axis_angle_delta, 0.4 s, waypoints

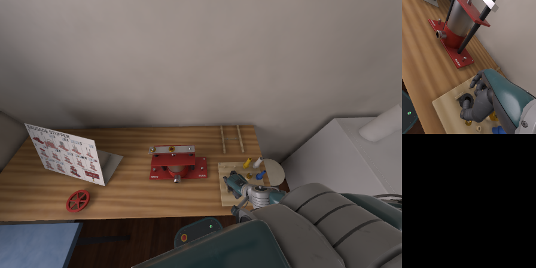R 235 -223 91, -1 3 -100, 98 21 -1, 20, tips 17 22 107, 17 71 108, 6 44 74, -10 41 66, -22 39 60. Base. Camera 118 -29 840, 53 -18 -83, -33 -94 0

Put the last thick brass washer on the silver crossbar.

position: -2.1 -6.4 -4.2; rotation: -0.04 -0.01 -1.00 29.2; gripper: 2.0; thumb: 0.0 0.1 0.0; index: 0.0 0.0 0.0; middle: 0.0 0.0 0.0; ring: 0.0 0.0 -0.1; little: 0.0 0.0 0.0
base: 0.0 0.0 0.0
